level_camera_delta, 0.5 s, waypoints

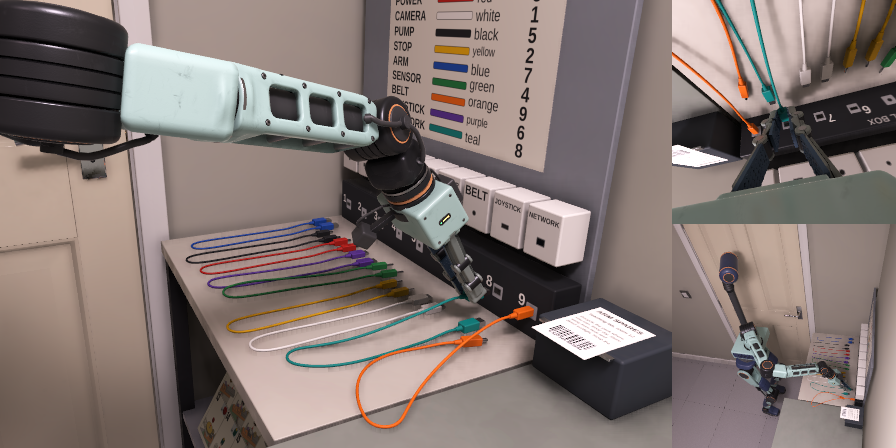R 189 344 734, 51 82 27, -46 -1 89, 15. Base. Camera 405, 0 33 94, 100 -1 0

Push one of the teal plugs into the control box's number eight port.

R512503502499501499485 B500500500
